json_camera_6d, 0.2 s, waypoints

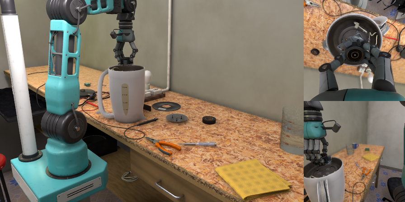R -111 -187 1185, 0 95 30, -87 -15 47, 37, tips 0 -25 120, 19 26 124, 0 27 123, -19 25 123. Camera 467, 0 -95 -31
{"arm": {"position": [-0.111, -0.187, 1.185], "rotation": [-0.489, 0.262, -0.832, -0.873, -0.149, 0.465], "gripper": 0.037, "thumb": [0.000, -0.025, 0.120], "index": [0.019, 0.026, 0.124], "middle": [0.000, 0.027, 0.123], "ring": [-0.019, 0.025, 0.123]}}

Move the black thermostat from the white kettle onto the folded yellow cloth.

{"arm": {"position": [-0.111, -0.187, 1.185], "rotation": [-0.489, 0.261, -0.833, -0.873, -0.148, 0.466], "gripper": 0.022, "thumb": [0.000, 0.018, 0.092], "index": [0.019, -0.010, 0.108], "middle": [0.000, -0.004, 0.112], "ring": [-0.019, -0.005, 0.111]}}
